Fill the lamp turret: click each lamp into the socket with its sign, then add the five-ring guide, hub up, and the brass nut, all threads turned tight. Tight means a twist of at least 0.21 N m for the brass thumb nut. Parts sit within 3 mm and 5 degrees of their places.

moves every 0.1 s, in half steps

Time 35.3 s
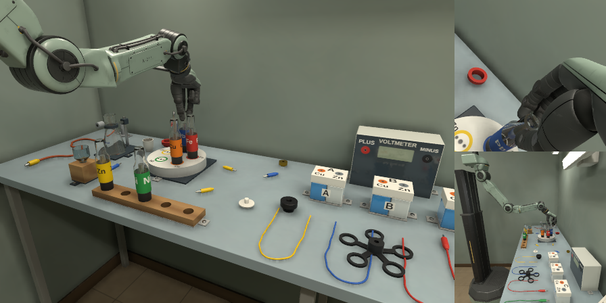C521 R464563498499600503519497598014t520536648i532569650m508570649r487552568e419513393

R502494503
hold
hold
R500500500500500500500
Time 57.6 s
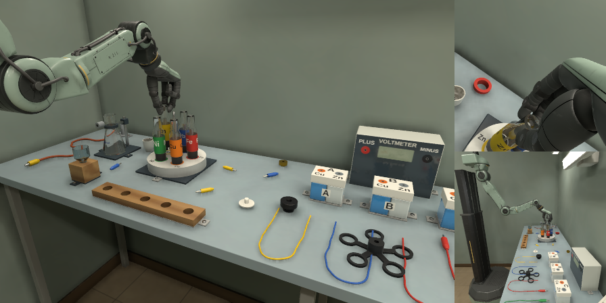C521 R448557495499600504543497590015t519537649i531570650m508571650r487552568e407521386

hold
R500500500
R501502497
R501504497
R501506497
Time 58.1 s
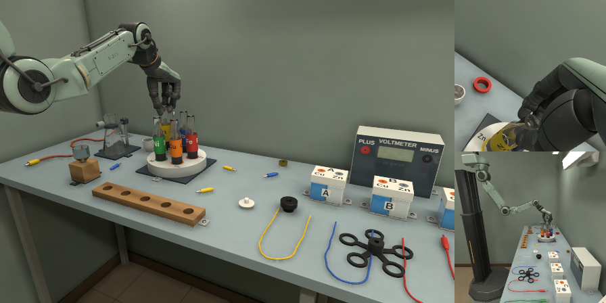C521 R448558495499600505543496590015t519537649i531570650m508571650r487552568e406521386

R502506499
R500506500
R498506501500502500500
R497506502497508499500
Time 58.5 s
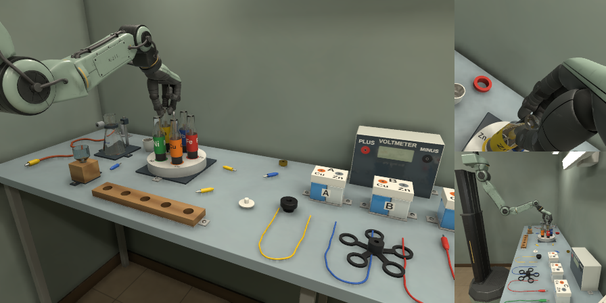C521 R448559495499600505543496590015t519537649i531570650m508571650r487552568e406521386

R498504504496512498500t506532488i497482493m499485493
R499504503
R498508501
R500510500
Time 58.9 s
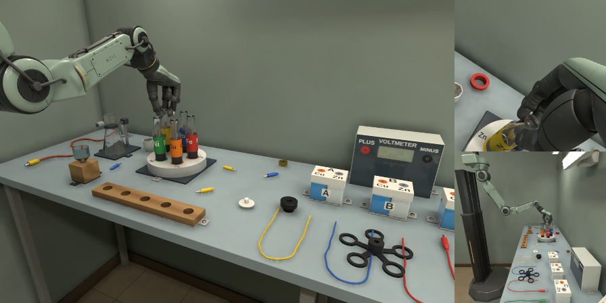C521 R448561495500600503548497588014t519537649i532569650m509571650r487552568e405521387

R500510500
R500510500
R500510500
R499514498
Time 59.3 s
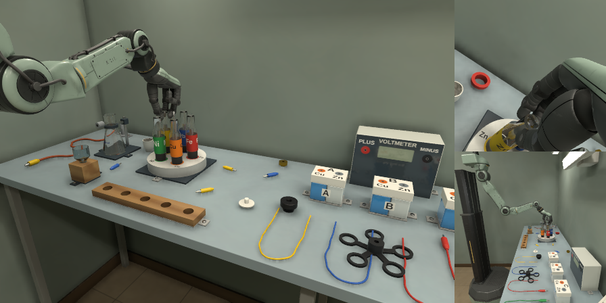C521 R448562495500600503548497588014t519537649i532569650m509571650r487552568e405521386

R499518498
R499522498
R500526500
R500530500
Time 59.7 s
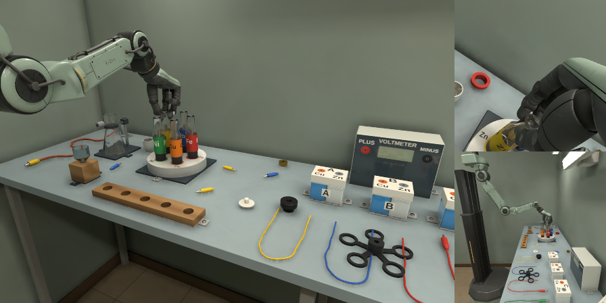C521 R448563495500600504548496588014t519537649i532569650m509571650r487552568e405521386

R499534498t504532488i496484493
R503504505500500500500
hold
hold
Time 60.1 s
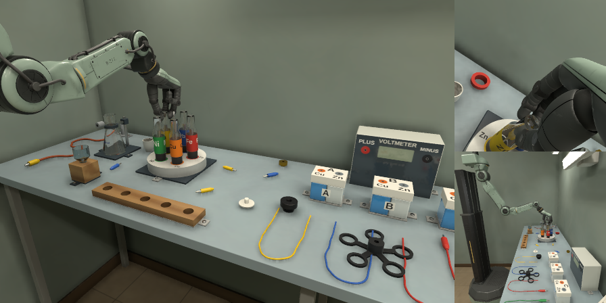C521 R448563496500600504548497588014t519536649i532568650m509570649r487552568e405521386

hold
hold
hold
R502498503
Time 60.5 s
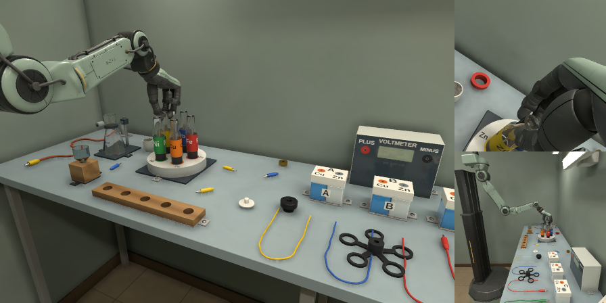C521 R448563496500600504548497588014t519536649i532568650m509570649r487552568e405521386

R502494503
R502494503
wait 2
R500500500500500500500
hold
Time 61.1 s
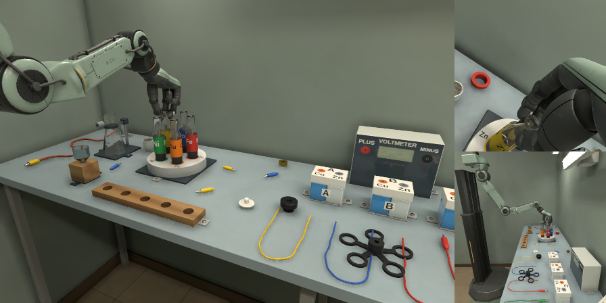C521 R448563495500600503548497588014t519536649i532569650m509570650r487552568e405521386

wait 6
R500500500t503524492i497489496m499490495
Rt501507498i499497499m500497499
Rt500499500i500501500m500501500
hold
Rt500499500
Ri500501500m500501500
Rt500497500i500503500m500503500
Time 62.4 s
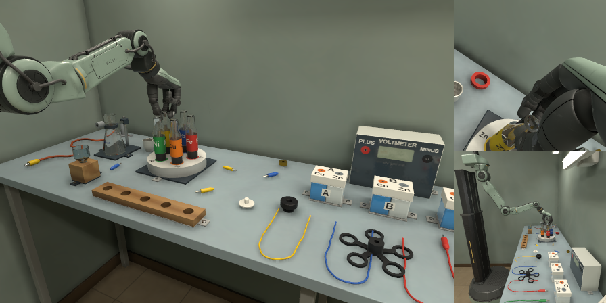C521 R448563495500600503548497588019t519533649i532571650m509572650r487552568e405521386

Rt500494500i500510500m500509500r500498504
Rt501492500i499513500m500512500r500497507
Rr500497508
Rt500498500r500499507
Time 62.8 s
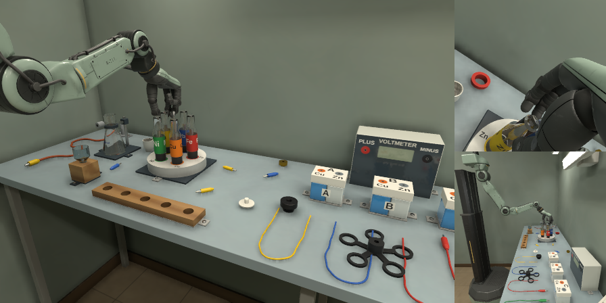C521 R448563495500600503548497588039t520526649i531584650m509585650r487549575e405521386

Rt500501500r500499505
R500494500t500502500
R501472502
R502450503r500500501
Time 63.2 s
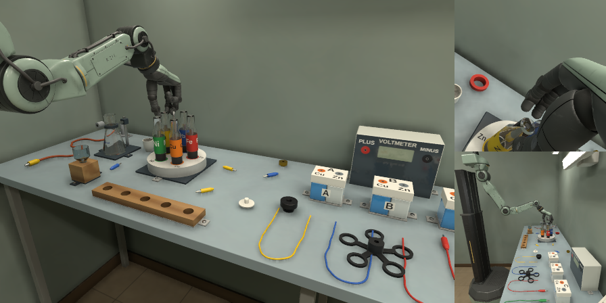C521 R448558496500600503548497588038t520527649i531585650m509585650r487548579e405521387

R501444502
R500454500
R500474500
hold
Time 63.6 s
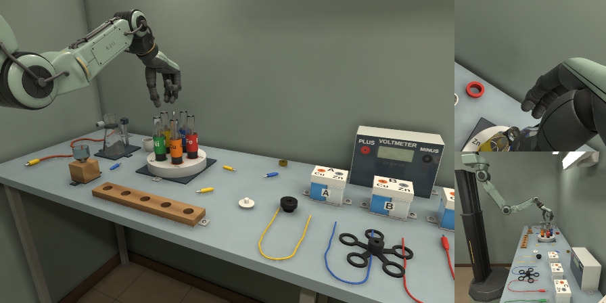C521 R448550496500600503548497588038t520527649i531585650m509585650r487548580e406519389

R500500500500500500500
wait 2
R500500500t500495501i499507501m499494497
Rt500482502i496521502m498479482
Rt500469501i494530501m498468459
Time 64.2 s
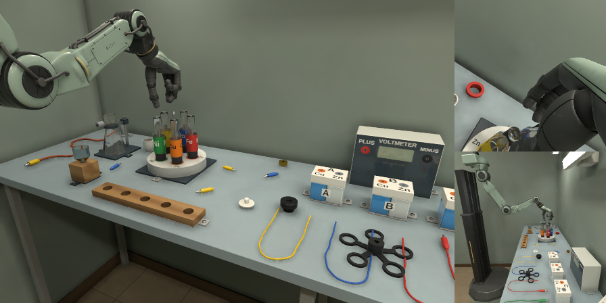C521 R448551496500600503548497588048t520517651i529599652m507570639r487548580e406519389

Rt500467498i494532497m500477454
Rt500476496i493521496m501489461
Rt500488497i494510497m501497482
Rm501498492
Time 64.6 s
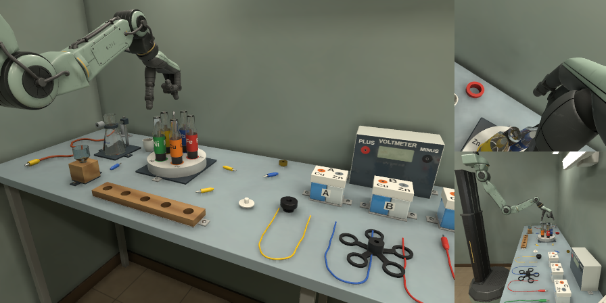C521 R448551496500600503548497588081t519488648i521625649m508552594r487548580e406519389

Rm500500496
R502498496t500507501i500498500
R515488478500502500500t500510501i500495501
R529482455500506500500t500512501i500492501m500500499
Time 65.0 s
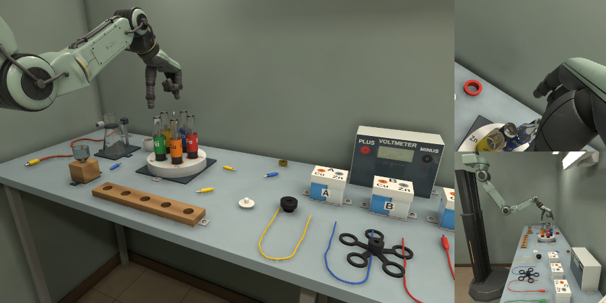C521 R449549494500600503549497587075t520493649i520622649m508552590r487548580e407520388

R544488433500510500500t500511500i500491501
R554498418500512500500t500511500i500490501
R558502413498514501500t500511500i500490500
R559504410498514501500t500511500i500489500
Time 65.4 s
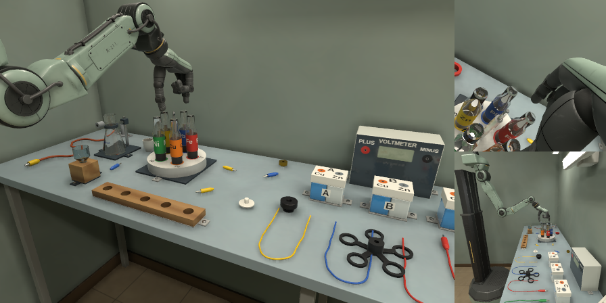C521 R460548477500600504556497583055t520507649i520610650m508552590r487548580e408524378

R559504410498514501500t500512500i500489500
R557506411498514501500t500511500i500489500
R558506413497514499500t500510500i500489500
R558504413497514499500t500501500i500489500
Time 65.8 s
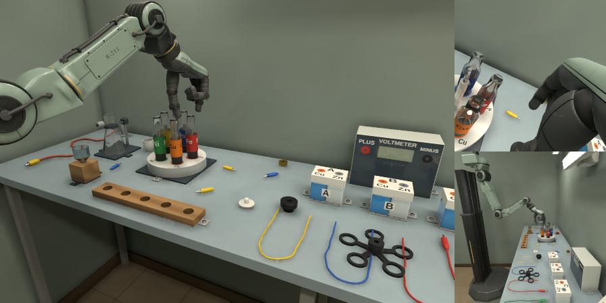C521 R475549454500600503566497575033t520521649i520594650m508552590r487548580e408528367

R558504413497514499500t500501500i500495500
R557504411498514501500t500502500i500496500
R559504410498514501500t500504499i500496499m500500499r500500499
R558504413499514498500t501514498i502485498m500500497r500501497
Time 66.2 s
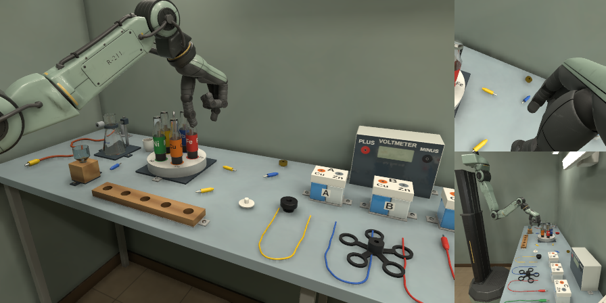C521 R486550436500600503573498569029t520523649i520589650m508552589r487548580e408529359

R558506413497514499500t500501500i500499500m500500501r500500501
R558504413497514499500t500507499i500494499m500501500r500500499
R558504413497514499500t499494501i498507501m500500502r500500502
R557504411498514501500
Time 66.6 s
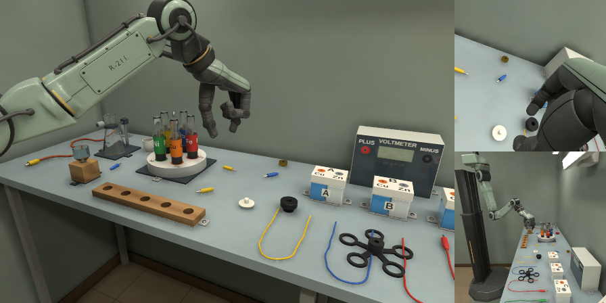C521 R500551414500600502580499560022t520527648i520585649m508552589r487549579e409530354

R557504411500514500500i499505501m500500501r500500501
R558504413499514498500
R558504413497514499500
R558504413497514499500
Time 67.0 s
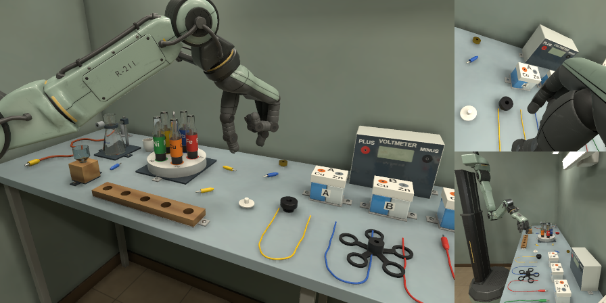C521 R513552394500600502586499551028t519524649i519588650m508552590r487549580e413529350

R558506413497514499500
R557508411497514499500
R557506411499514498500
R556510414500514500500
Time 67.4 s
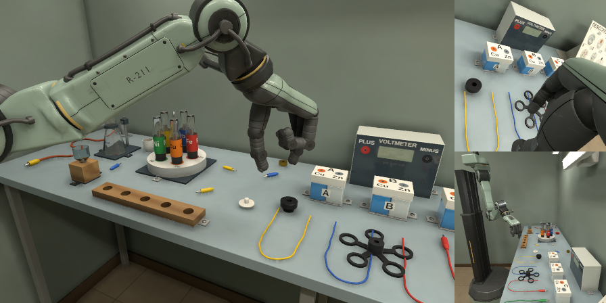C521 R526554374500600502591499541028t519524649i519588650m508552590r487549580e419528346

R556514414498514501500
R556518414497514499500
R556522414497514499500
R555530417497514499500
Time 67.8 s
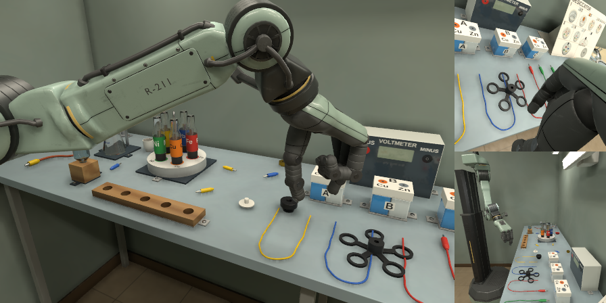C521 R538558354499600501595500531028t519524649i519588650m508552590r487549580e428525341

R553538420499512498500
R549550425499512498500
R542566436499510498500
R534574450499508498500
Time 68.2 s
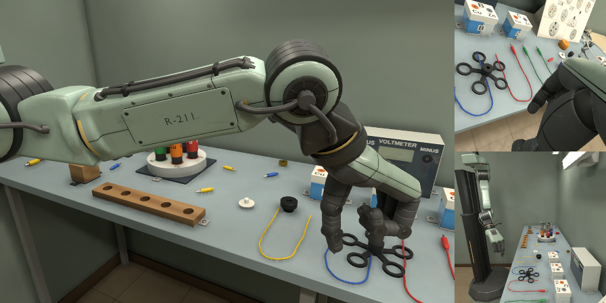C521 R548571338499600501597501524028t519524649i519588650m508552590r487549580e435521336

R520570470
R508556486496504498500
R502530499
R499508503499500498500
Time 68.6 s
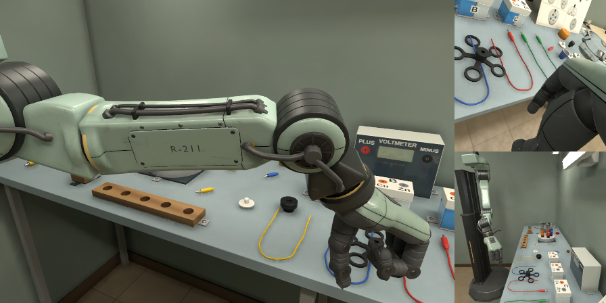C521 R550581335500600500598500521028t519524649i519588650m508552590r487549580e437520335

hold
hold
B501500500
B508500500
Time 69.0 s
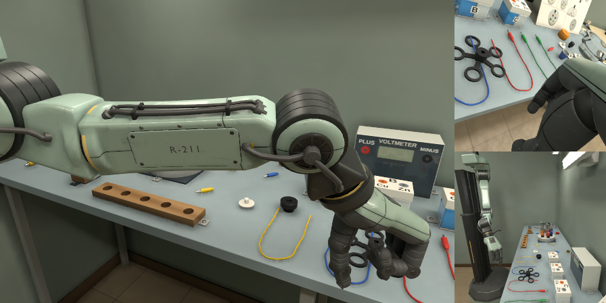C521 R551581335500600500598500521028t519524649i519588650m508552590r487549580e437520335

R499500503 B519500500
B531500499
B541500499
B548500499
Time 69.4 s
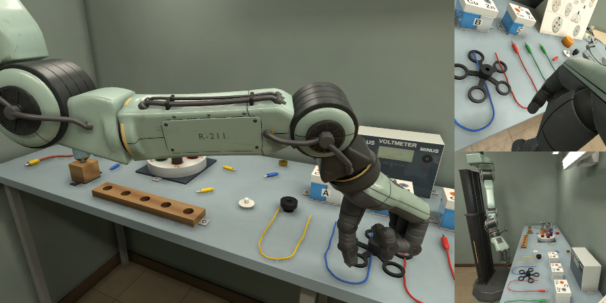C521 R559581348500600500598500521028t519524649i519588650m508552590r487549580e443520346

B552500498
B553500498
B552500498
B547500499
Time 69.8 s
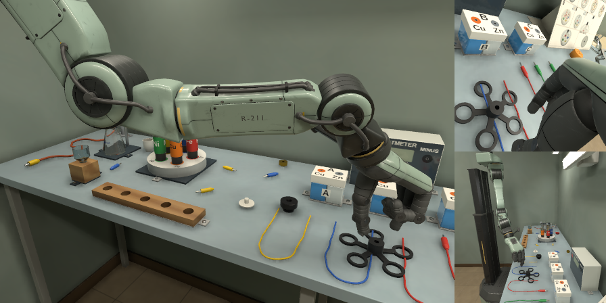C521 R572581367500600500598500521028t519524649i519588650m508552590r487549580e456520365

B539500499
B529500499
R497498495 B518500500
hold
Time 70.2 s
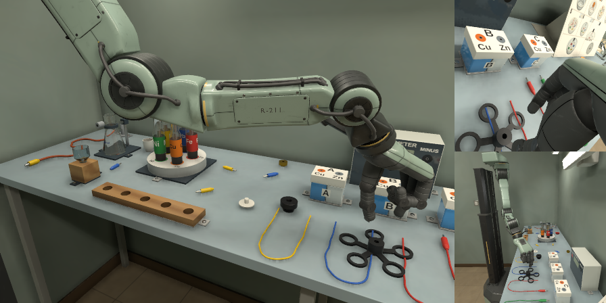C521 R578581376500600500598500521028t519524649i519588650m508552590r487549580e464520376

hold
hold
hold
hold
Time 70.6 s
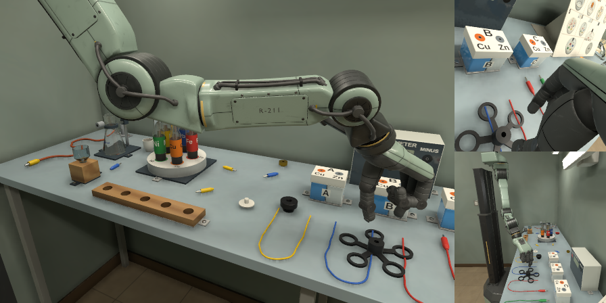C521 R577581376500600500598500521028t519524649i519588650m508552590r487549580e464520376

hold
hold
hold
R498520501
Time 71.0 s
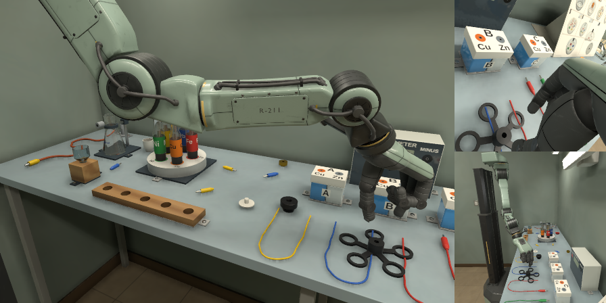C521 R578581376500600500598500521028t519524649i519588650m508552590r487549580e464520376

R498544504
R499560505
R499562505
R499548503
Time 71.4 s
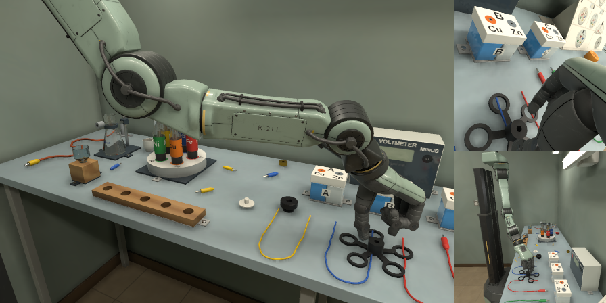C521 R577594377499600500598501521028t519524649i519588650m508552590r487549580e465519376

R498534501
R498528501
R498524501
R500514500
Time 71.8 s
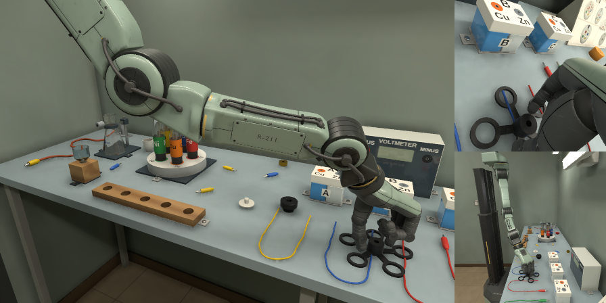C521 R577600377500600500598500521028t519524649i519588650m508552590r487549580e467518376

hold
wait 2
Rt500502500i500498500
Rt500506500i500495500
Ri500495500
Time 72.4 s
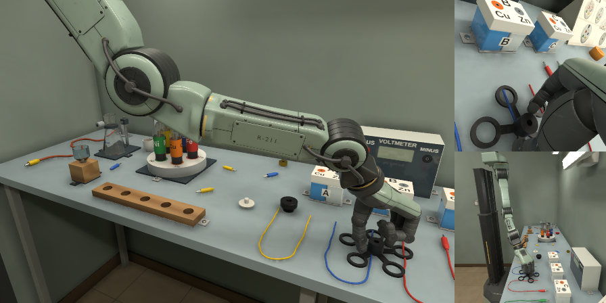C521 R577600377500600500598500521026t519524649i519588650m508552590r487549580e467518376

Rt500505500i500494500
Rt500504500i501494500
Rt500504500i501494500
Rt500504500i501494500
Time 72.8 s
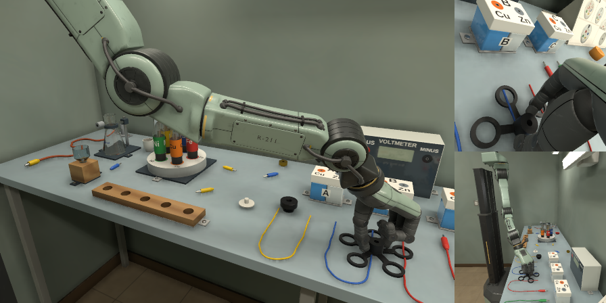C521 R577600377500600500598500521017t519531649i520581650m508552590r487549580e467518376

Rt500504500i500494500
Rt500500499i500498500
Rt501506498i501494498m500500499r500500499
R500500500500498500500t501512497i502488496m500500496r500500496
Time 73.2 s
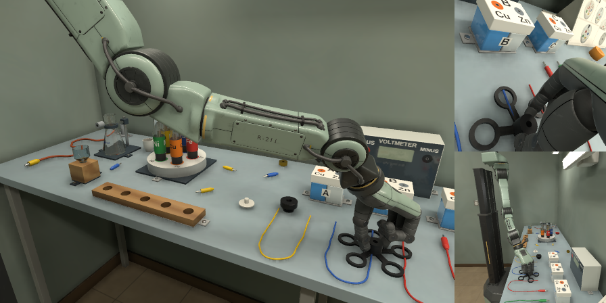C521 R577600377500600500598500521014t519532648i521577650m508552589r487549579e467518376

Rt501516496i502485495
R500496500m500500496r500500496
R500482500m500500496r500500497
R500460500m500500496r500500497
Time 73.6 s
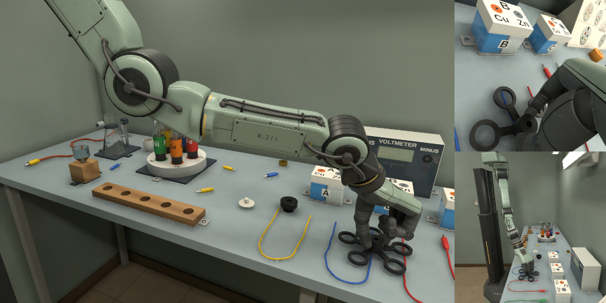C521 R577599377500600500598500522012t519533648i521576650m508553585r487549575e466519376

R498434501m500500496r500500497
R495414503m500500496r500501497
R491402508500498500500
R486398513500496500500t502515496m500500497r500501497
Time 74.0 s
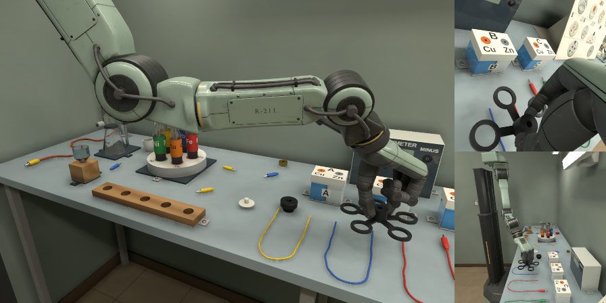C521 R576578378501600500597499522012t519533648i521576650m508553579r487550571e462521377

R479398519501494502500m500500497r500501497
R473400525501490502500
R462408534499488503500m500501498r500501498
R453416542499486503500
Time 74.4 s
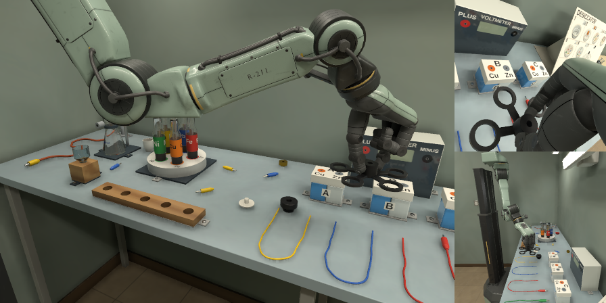C521 R569557384501600500596499529012t519534648i521576650m508553576r487551568e459523378

R442428552501484502500
R433444560501480502500
R427462566501478502500
R425476569501478502500
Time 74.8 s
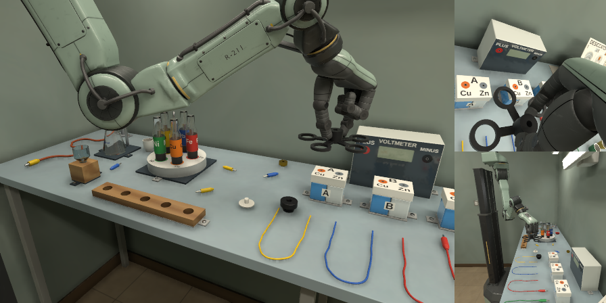C521 R554545398502600500590499543012t519534648i521576650m508554576r487551567e452526382

R421488571499476503500
R420496572499476503500
R420500572502476503500
R420500572502476503500
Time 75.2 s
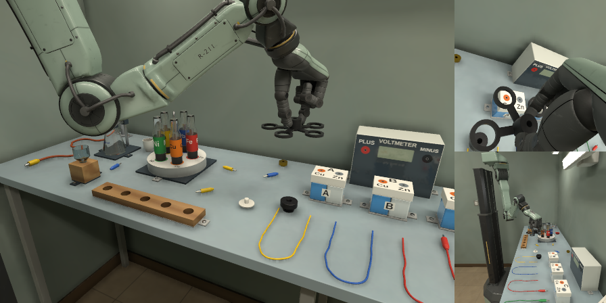C521 R536544414501600500581500558012t519534648i521576650m508554576r487551567e441529385

R420502572501476502500
R418502573501476502500
R420500572501476502500
R420500572501476502500
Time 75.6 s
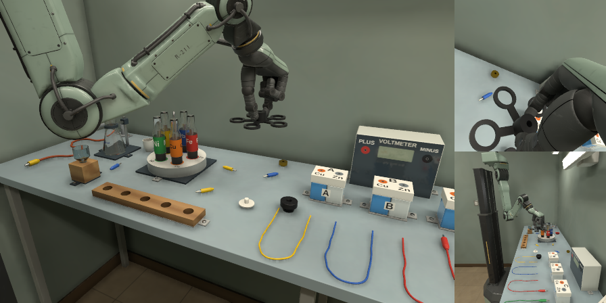C521 R519544430501600499570500572012t519534648i521576650m508554576r487551567e431532387

R420502572501476502500
R419502571501476502500
R419500571501476502500
R420500572503476501500
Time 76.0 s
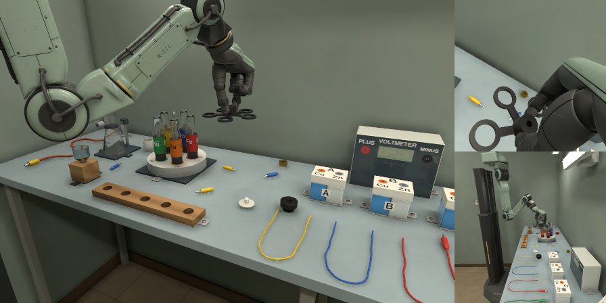C521 R501544446501600499556500583012t519534648i521576650m508554576r487551567e423533387

R420502572504476502500
R420502572502476503500
R420500572501476502500
R420500572501476502500
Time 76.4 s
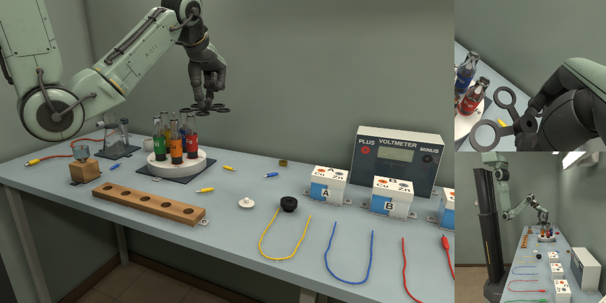C521 R485544460501600500542500591012t519534648i521576650m508554576r487551567e419533387

R420502572501476502500
R420502572501476502500t503515496r500501500
R420502572501476502500
R422504569503478501500
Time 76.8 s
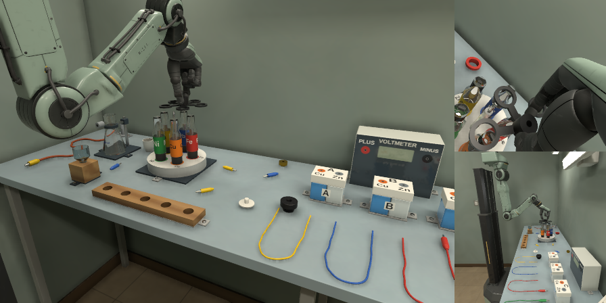C521 R466545477501600499523501597012t520534648i521576650m508554576r487552567e419533389

R437514558503482501500
R454524543501488502500
R475524521502494503500
R492518507
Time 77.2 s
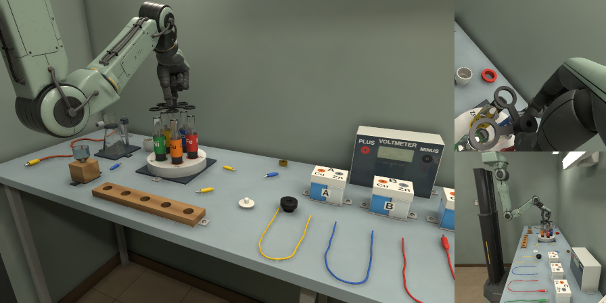C521 R457549485500600500516500599012t520534648i521576650m508554576r487552567e418533390

R500510500501498502500
hold
hold
hold
R502502503502502499500
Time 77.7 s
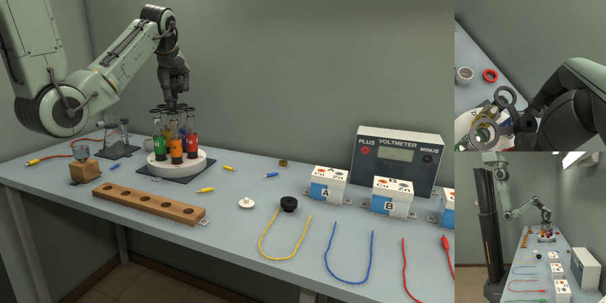C521 R457550485500600500515500599012t520534648i521576650m508554576r487552567e418533390

R504504507
R503504505502502499500
R501504502
R500506500
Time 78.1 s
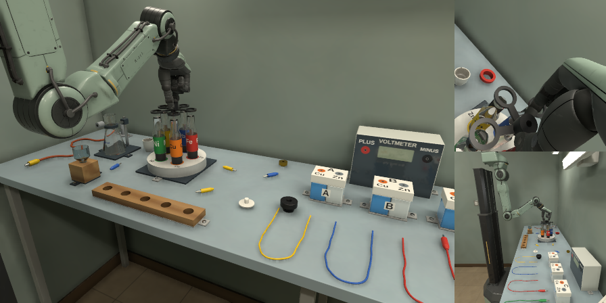C521 R458551486500600501516499599012t520534648i521576650m508554576r487552567e418533389

R500510500
R500516500
R500522500
R500526500
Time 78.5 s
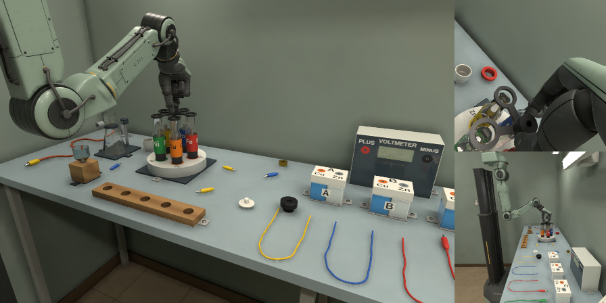C521 R458555486500600501516499599012t520534648i521576650m508554576r487552567e417533388

R500528500
R499536498
R500546500t501515497
R500548500
